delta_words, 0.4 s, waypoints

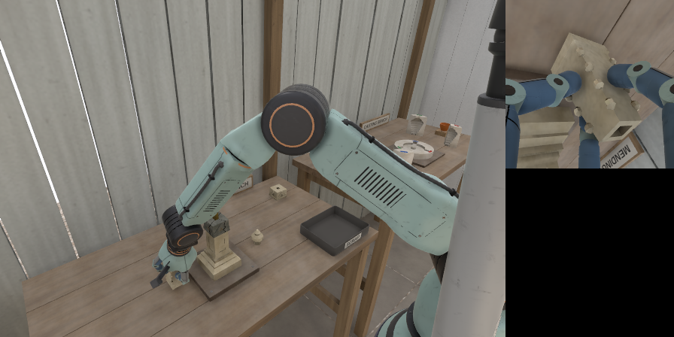R -219 642 614, -25 90 35, -55 -43 71, 27, tips 0 -16 144, 22 12 146, -21 11 146. Base. Camera 720, 0 46 89, 100 0 0

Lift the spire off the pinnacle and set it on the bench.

R left 2 down 14 near 1 tipaway 0 close 14t500510495i469490483m530492483 B500500500
